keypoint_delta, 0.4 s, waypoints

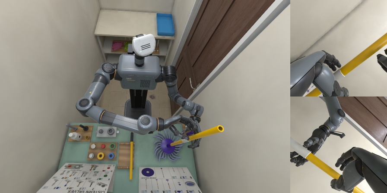R 253 601 103, 79 0 -62, 62 0 79, 36, tips 17 21 124, 26 73 125, 6 73 125, -15 73 121. L 285 721 84, -83 0 -56, -56 2 83, 60, tips 17 -8 123, 27 -84 125, 6 -85 124, -16 -85 121. Base. Camera 2051, 6 90 44, 100 -6 0

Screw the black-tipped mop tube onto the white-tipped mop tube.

R500403500496500497502500504t500500500i500500500m500501500r500500500 L499404500498499505503499497t500500500i500500500m500500500r500500500
